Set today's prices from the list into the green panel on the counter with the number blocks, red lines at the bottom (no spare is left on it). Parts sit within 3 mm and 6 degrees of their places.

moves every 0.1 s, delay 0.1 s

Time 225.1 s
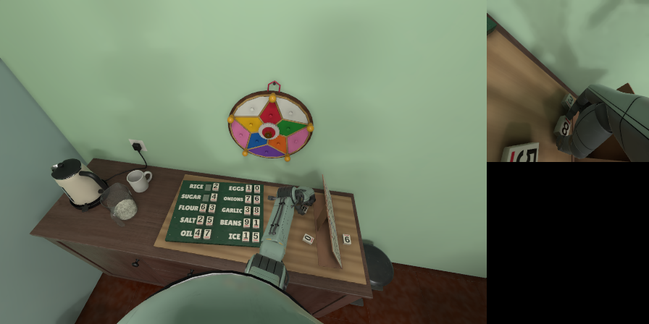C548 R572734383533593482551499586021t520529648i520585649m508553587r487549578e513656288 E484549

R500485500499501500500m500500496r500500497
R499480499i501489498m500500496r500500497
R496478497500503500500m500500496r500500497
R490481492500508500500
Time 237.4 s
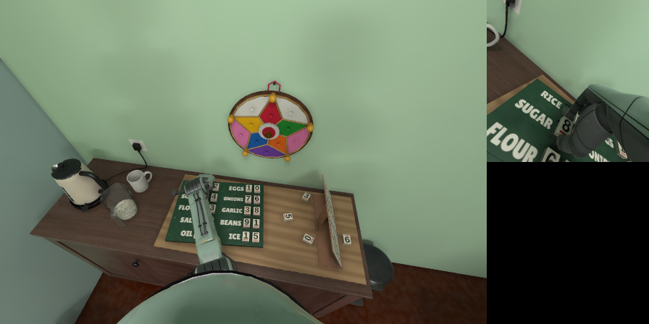C548 R452727398500600501506499600020t520530648i520585649m508554576r487551568e482657286 E484549

hold
R500502499500499500500
R500505499500498500500
R500506499
R500506500
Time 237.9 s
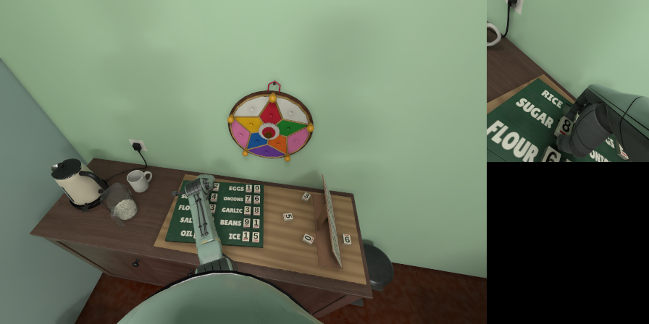C548 R452728397500600501504499600020t520530648i520585649m508554576r487551568e482658286 E484549

R500505500
R500504500
R500503500
hold
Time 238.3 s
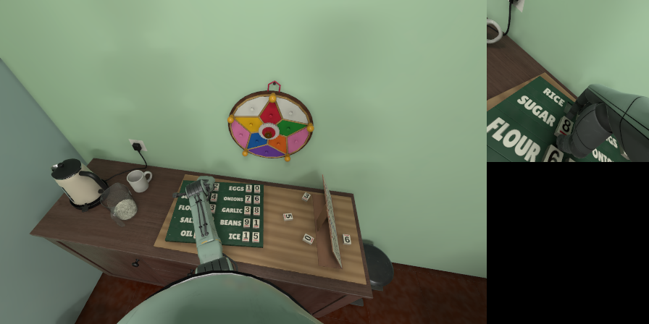C548 R452730397500600501504499600020t520530648i520585649m508554576r487551568e482657286 E484549

Rt500511498r500501500
hold
hold
Rt500505499i501494499
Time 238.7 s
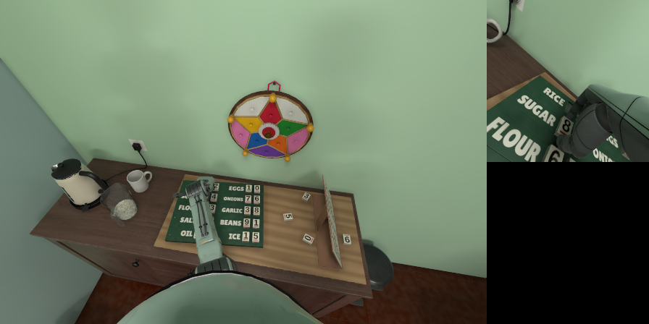C548 R452730397500600501504499600020t519530648i520585649m508554576r487552568e482657286 E484549

R500499500t501500500i500499500r500499500
Rt501499500i500501500
hold
Rt500499500i500501500
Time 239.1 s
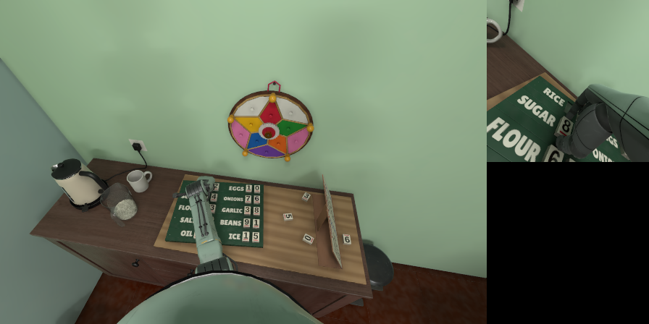C548 R452730397500600501504499600023t520528649i520586650m508554576r487551568e482657286 E484549

Ri500501500
Rt500497500i500503500
Rt500498500i500502500
Rt500497500m500499503r500499503
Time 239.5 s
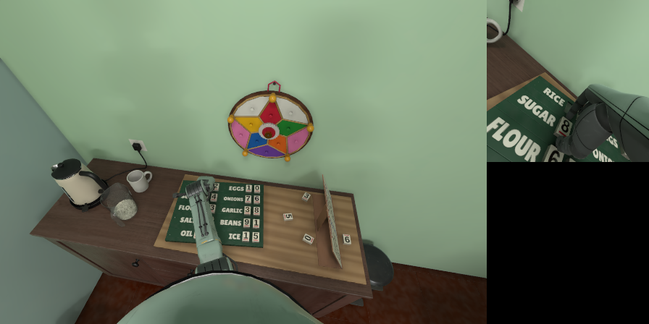C548 R452730397500600501504499600026t520526649i520588650m508554576r487551568e482657286 E484549

Rt500497500m500499505r500499504
R500497500m500499507r500499506
R500492500r500499504
R501488499
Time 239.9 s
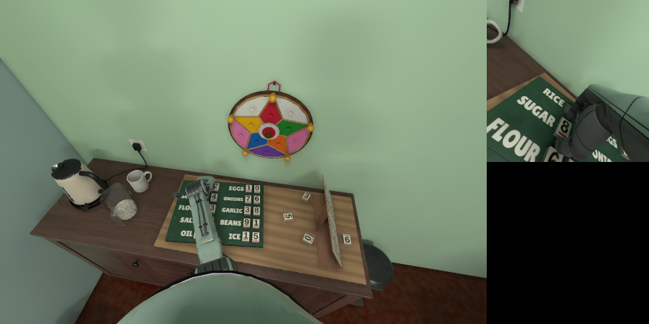C548 R452729397500600501504499600028t519524649i520589650m508552582r487549573e482657286 E484549

R503485499500501499500m500500504r500499503
R510485497500504499500m500500505r500500504
R520487495500508500500r500500505
R531491492499513500500m499500503
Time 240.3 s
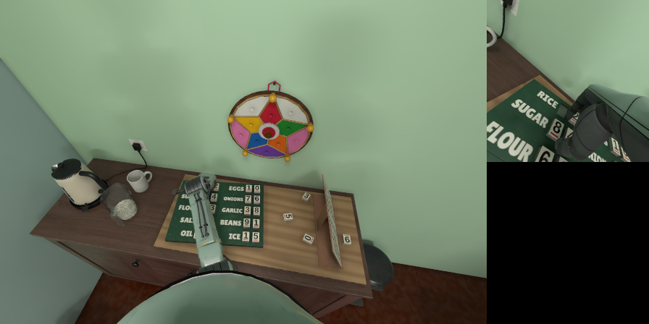C548 R455723397500600501508499600028t519523649i520589650m508552587r487549577e483658284 E484549

R543494490500518500500
R551497487500521500500
R556499486500523500500m500500501
R557500486499524499500
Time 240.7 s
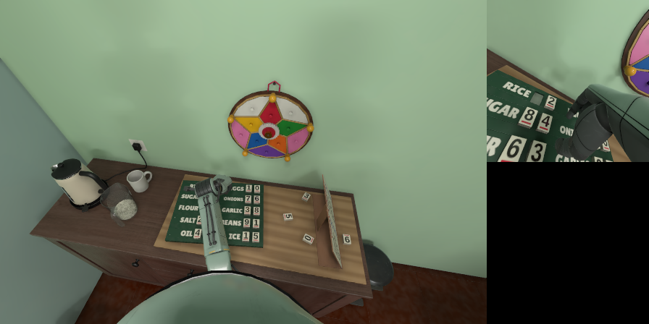C548 R474720392500600501536499593028t519523649i520589650m508552589r487549579e487661278 E484549

R558501486499524499500
R558500486500524499500
R559500485500524499500
R558501485499524499500
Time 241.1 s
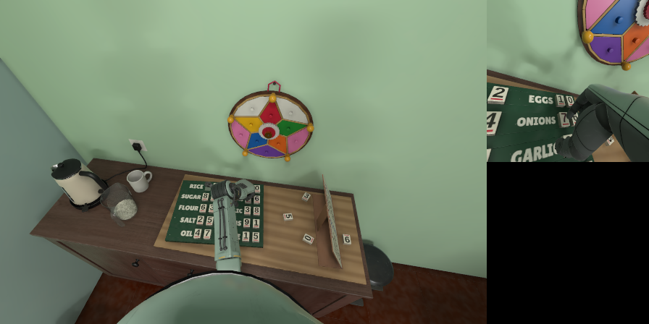C548 R500720386500600501567500575028t519523649i520589650m508552589r487549579e492663274 E484549

R558500486499524499500
R558500486500524499500
R558502486500524499500
R557504486499523499500
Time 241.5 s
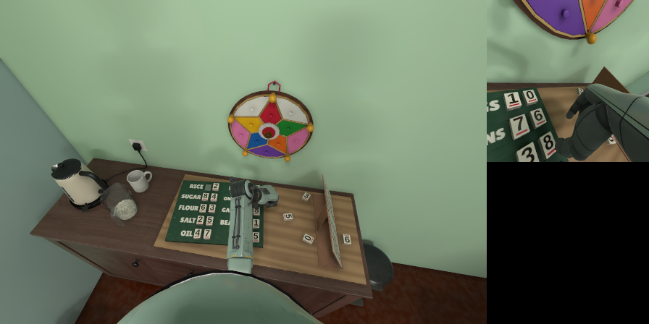C548 R525720379500600501589500546028t519523649i520589650m508552589r487549579e497663274 E484549

R553505487499521499500
R545506489500518499500
R534509492500514499500
R522510494499510499500
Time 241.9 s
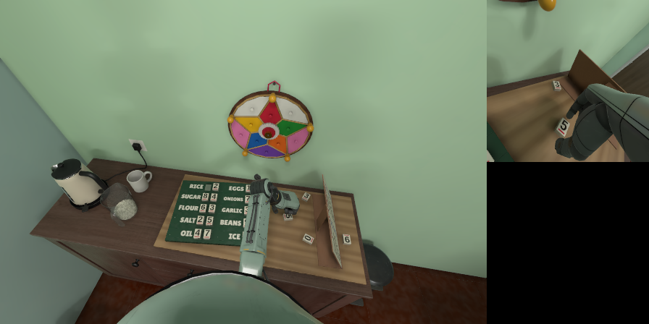C548 R546723374500600501598500518028t519523649i520589650m508552589r487549579e502661279 E484549

R513510497499506499500
R506508499
R502504500
hold
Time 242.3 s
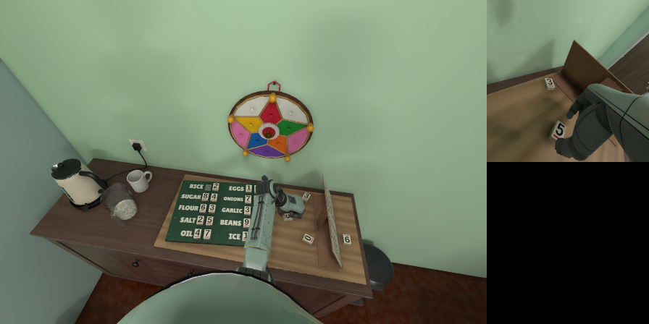C548 R551727373500600500599500511028t519523649i520589650m508552589r487549579e504660281 E484549

hold
R499505500501501500500
R499511500
R500513500
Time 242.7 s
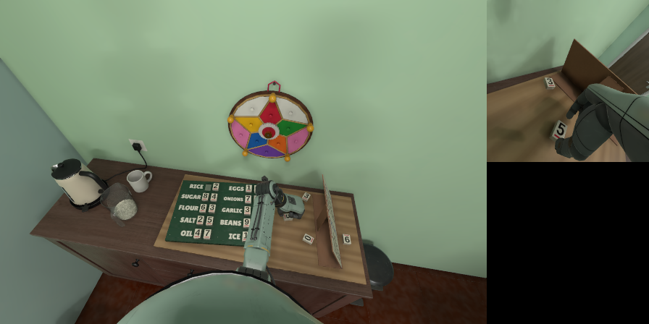C548 R551729373501600500600499510028t519523649i520589650m508552589r487549579e504660282 E484549

R500511500
R500508500
R500506500
R500503500
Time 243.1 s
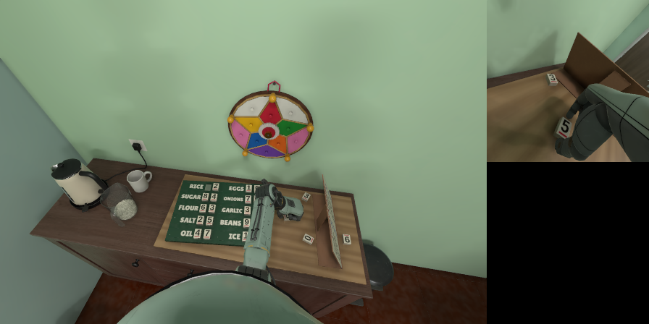C548 R551733373501600500600499510028t519523649i520589650m508552589r487549579e504660282 E484549

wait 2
Rt500503500i500498500
Rt500505500i500496500
hold
Rt500504500i500497500
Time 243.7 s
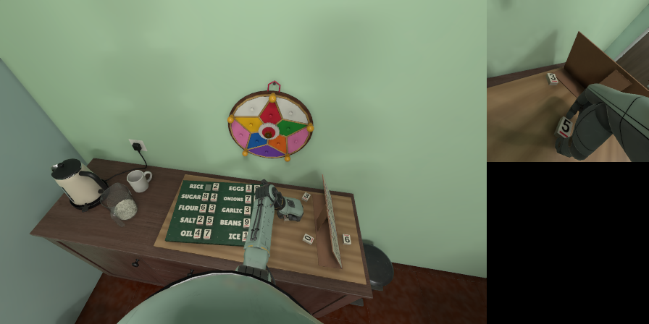C548 R551734373501600500600499510026t520525649i520588650m508552589r487549579e504660283 E484549

Rt500504500i500496500
Rt500499500i500501500
Rt500503499i500496499m500500499r500500499
Rt501508498i501491498m500500496r500500496
Rt501512498i501488498
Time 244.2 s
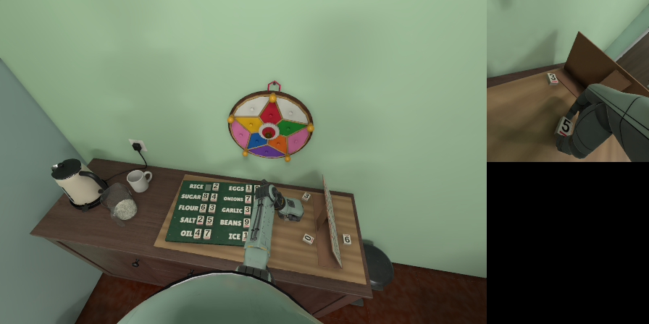C548 R551734373501600500600499510022t520528648i520586649m508552589r487549579e504660283 E484549

Rm500500496r500500496
R500496500t500512498m500500496r500500497
R500490500i501489498m500500496r500500497
R499483500500499500500m500500496r500501497
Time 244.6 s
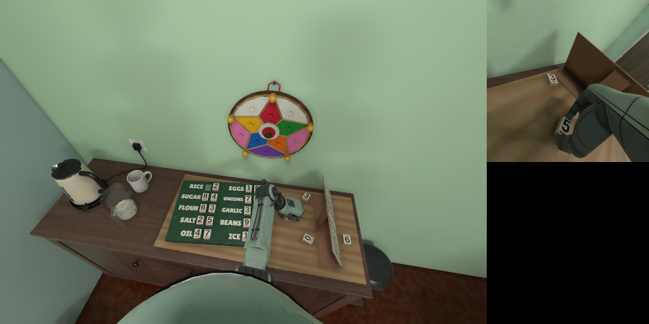C548 R551732373501600500600499510020t520530648i520585650m508552583r487549574e504660282 E484549

R497478501m500500496r500501497
R489479505500496500500
R479483509500491500500m500500497r500501497
R468488513500487500500
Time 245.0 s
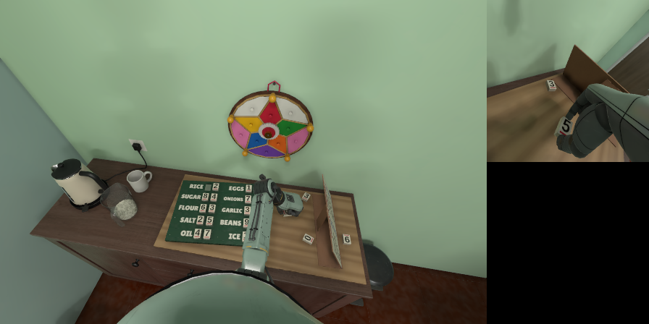C548 R548724374501600501599499515020t519530648i520585650m508552579r487550570e503661281 E484549

R457492518500483500500t501511498m500501498r500501498
R449495521500479500500
R445498523500477501500
R443499524500476501500
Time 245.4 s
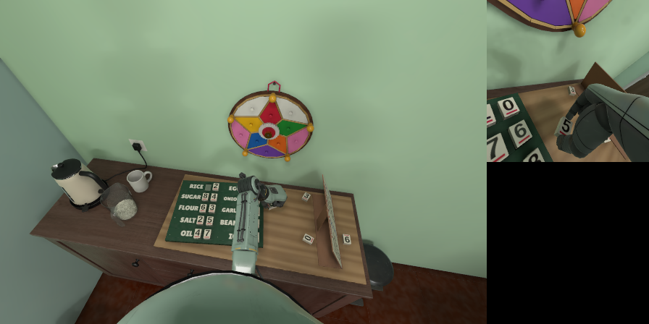C548 R528720382501600501591499541020t519530648i520585650m508553577r487551568e499661279 E484549

R443499525500476501500
R443500525500477501500
R443500524501477501500
R442500524501476501500
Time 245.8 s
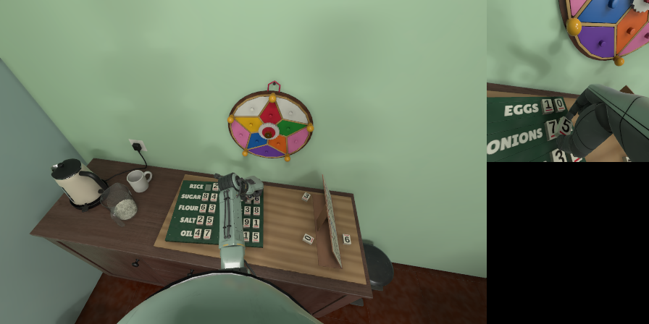C548 R503720393501600500571500571020t519530649i520585650m508553577r487551568e493660282 E484549

R442500524501476501500
R443500524500476501500
R443501524500476501500
R445502524501478501500
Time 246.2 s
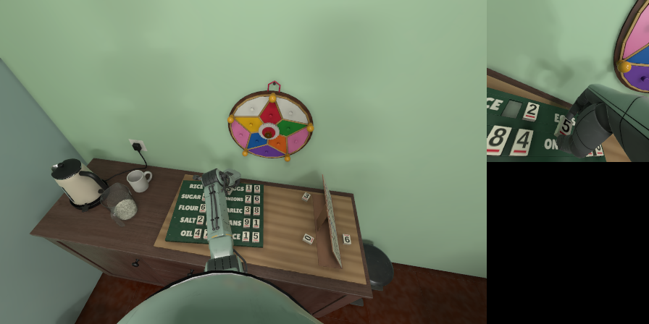C548 R478721403501600500541500591020t519530649i520585650m508553577r487551568e487657288 E484549

R450504522501480501500
R458506518500482501500
R468508514500486501500
R479509509501491502500
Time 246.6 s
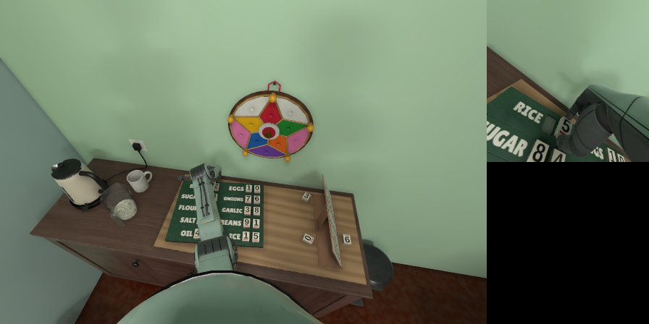C548 R457723411501600500513500599020t519530649i520585650m508553577r487551568e481650298 E484549

R489509505501495502500
R496507502
hold
hold
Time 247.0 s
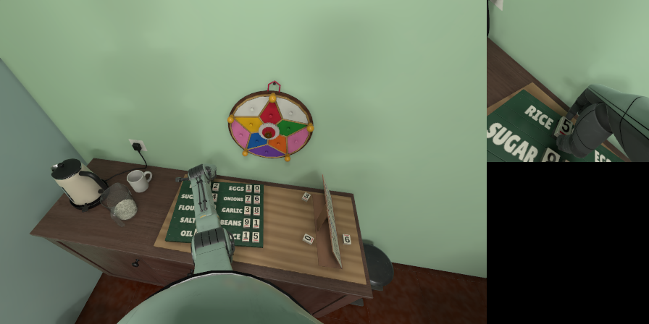C548 R452726413499600500506500600020t519530649i520585650m508553577r487551568e479647303 E484549

hold
R501503500
R501506500501500499500
R500507500
R499506500
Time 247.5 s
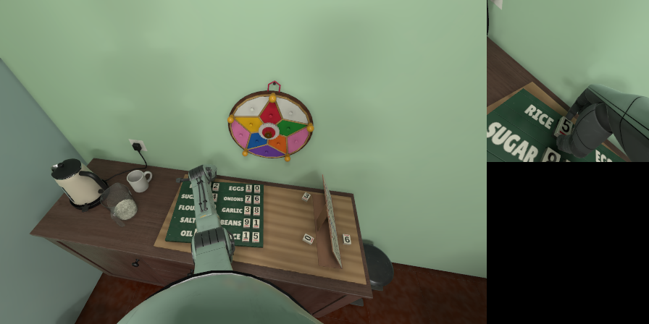C548 R453728413500600501506499600020t519530649i520585650m508553577r487551568e479647303 E484549

R500505500
R500504500
R501503500
hold
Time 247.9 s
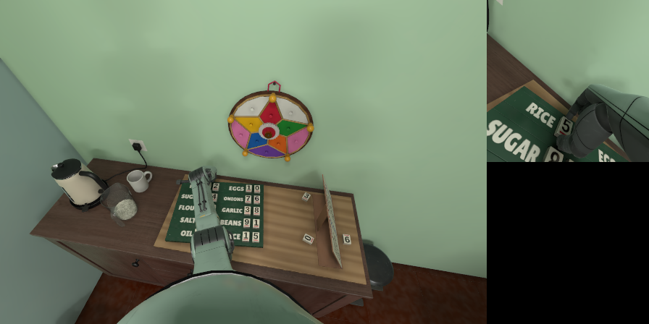C548 R453730413500600501506499600020t519530649i520585650m508553577r487551568e478646304 E484549

R500500500
hold
hold
Rt501506499i501494499
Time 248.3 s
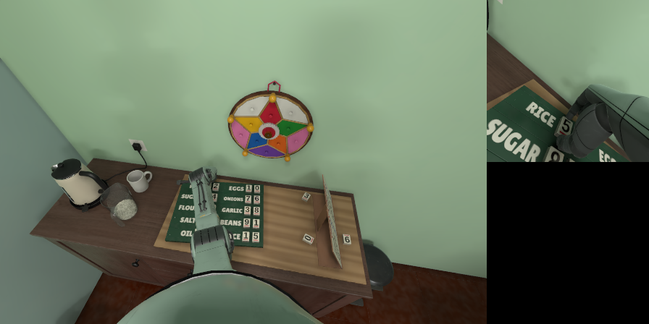C548 R453730413500600501506499600020t519530649i520585650m508553577r487551568e478646304 E484549

R500499500t500501500i500499500
Rt500499500i500501500
hold
Rt500499500i500501500
Rt500499500i500501500
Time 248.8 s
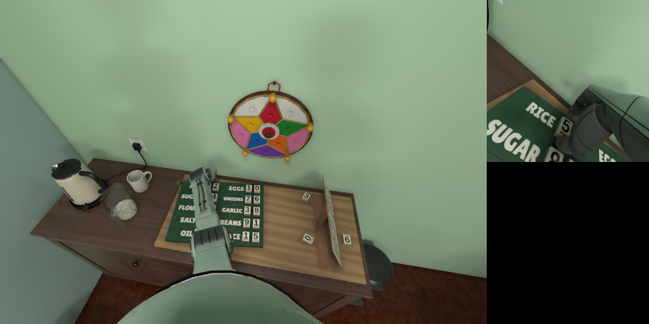C548 R453730414500600501506499600023t519528649i520586650m508553577r487551568e478646304 E484549

Rt500497500i500503500
hold
Rt500496500m500499504r500499504
R500497500m500500507r500499506
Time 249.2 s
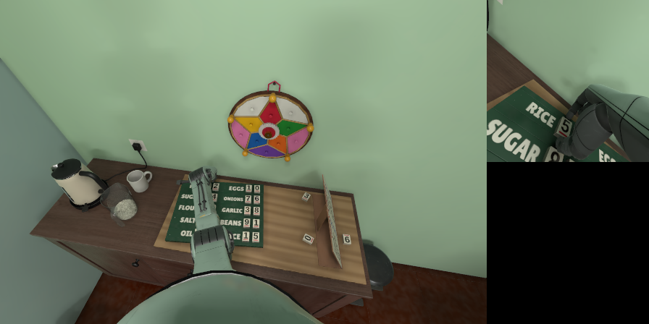C548 R453730413500600501506499600027t519525649i519589650m508553577r487551568e478646304 E484549

R500492499m500500507r500499506
R501487498m500500507r500499506
R502483497m500500506r500499505
R505480492m500500505r500499504
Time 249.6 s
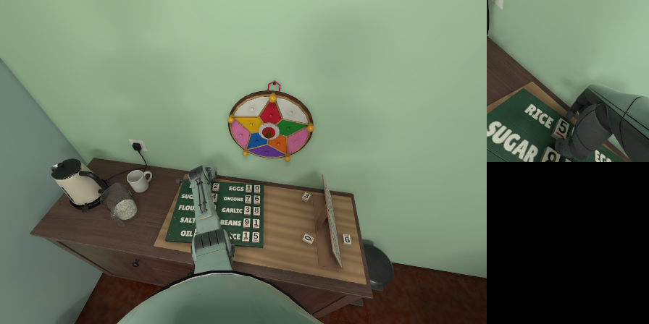C548 R453726413500600501506499600029t519523649i520589650m508552586r487549576e479648302 E484549

R511478484r500499503
R516478478
R519478473r500500501
R521479470499500500500
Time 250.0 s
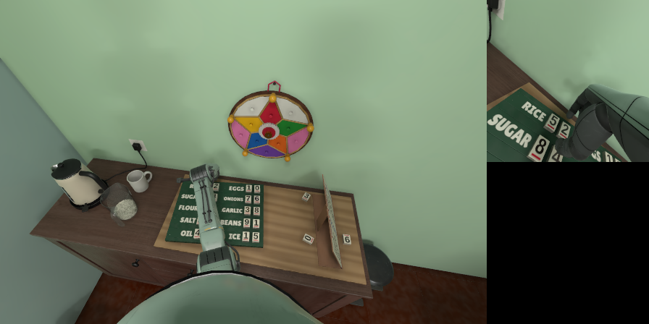C548 R458716406500600502506498600029t519523649i520590650m508553589r487548580e483654293 E484549

R523478466
R525477462
R528476459
R530474456
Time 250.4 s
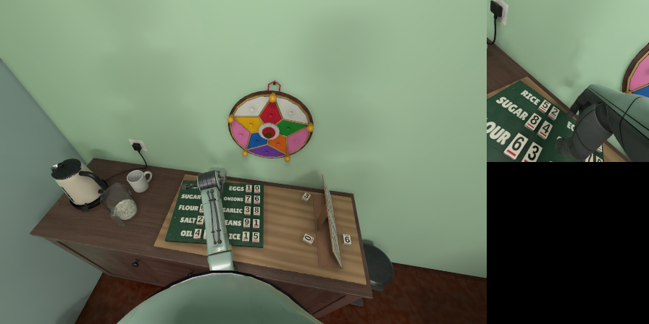C548 R468706390500600502506498600029t519523649i520590650m508553589r487548580e489662277 E484549

R532473454
R532473454
R530474456
R528476459
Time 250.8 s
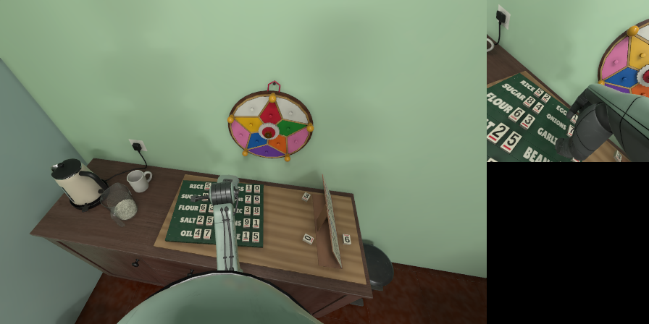C548 R482694370499600502506498600029t519523649i520590650m508553589r487548580e494666260 E484549

R524479465
R519484473
R513489482
R507495491
